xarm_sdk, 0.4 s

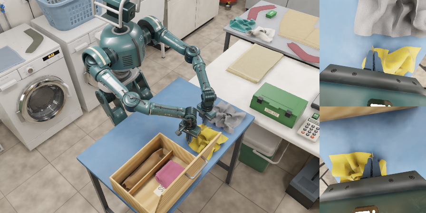R 604 -87 842, 0 1 -100, -99 -12 -1, 3. L 594 71 841, 0 -1 -100, 99 -14 0, 3. Base. Camera 1154 -869 2084, -49 50 -72, 74 67 -4
right.set_servo_cartesian([604.3, -87.2, 842.4, -179.7, 0.8, -83.4])
right.set_gripper_position(20)
left.set_servo_cartesian([594.5, 71.0, 841.0, -179.9, 0.7, 81.7])
left.set_gripper_position(20)
base.move(0.0, 0.0, 0.0)

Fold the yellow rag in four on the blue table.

right.set_servo_cartesian([581.4, -99.1, 906.7, -180.9, 0.5, -86.7])
right.set_gripper_position(37)
left.set_servo_cartesian([575.7, 77.0, 905.3, -179.0, 0.6, 85.8])
left.set_gripper_position(32)
base.move(0.0, -0.3, 0.0)
